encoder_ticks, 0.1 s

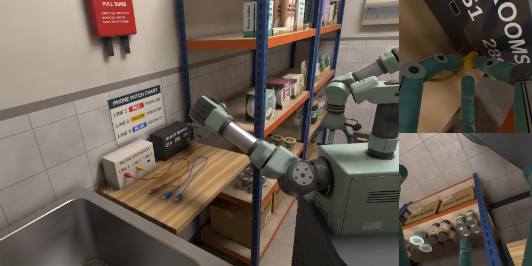R joints 160 3 -130 118 -39 63 134, 313 -9 115, 0 0 -100, 0 100 0, 142, tips 0 -82 147, 71 41 147, -71 41 147. L joints -42 131 25 91 -129 74 75, 586 562 61, 41 58 -71, 41 58 71, 21, tips 0 22 146, 18 -6 145, -15 -5 143. Torso joints 170. Base. Camera -623 483 600, 92 3 -39, 1 -100 -6
3871,2086,568,3385,1609,2765,3570,142,0,-82,147,71,41,147,-71,41,147,1565,3541,2335,3084,576,2892,2901,21,0,22,146,18,-6,145,-15,-5,143,170,0,0,2048

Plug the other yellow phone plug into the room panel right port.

3871,2086,568,3385,1609,2765,3570,142,0,-82,147,71,41,147,-71,41,147,1565,3541,2336,3083,577,2892,2900,28,0,23,147,19,-9,146,-19,-10,146,170,0,0,2048
